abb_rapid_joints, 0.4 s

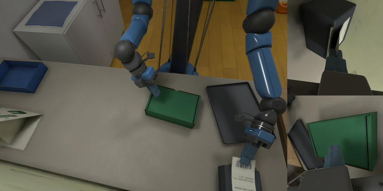R joints -4 14 93 33 -91 17, 563 -59 157, 20 55 -81, -6 -82 -57, 0. L joints 18 27 47 72 -34 14, 742 303 98, 87 -28 -40, 42 3 90, 0. Torso joints 757. Base. Camera 877 21 719, -45 -20 -87, -26 96 -9
T_ROB_R: MoveAbsJ [-4.3,14.2,93.2,32.5,-90.8,16.5], vmax, fine, tool0;
T_ROB_R: g_MoveTo 0.0;
T_ROB_L: MoveAbsJ [17.7,26.6,46.9,72.2,-33.8,14.5], vmax, fine, tool0;
T_ROB_L: g_MoveTo 0.5;
Set_torso [757.2];
Set_base [0.0,0.0,0.0];

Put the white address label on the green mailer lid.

T_ROB_R: MoveAbsJ [-4.3,14.2,93.1,32.5,-90.8,16.5], vmax, fine, tool0;
T_ROB_L: MoveAbsJ [17.7,17.4,70.6,54.7,-40.4,36.3], vmax, fine, tool0;
T_ROB_L: g_MoveTo 4.6;
Set_base [-0.1,0.0,0.0];
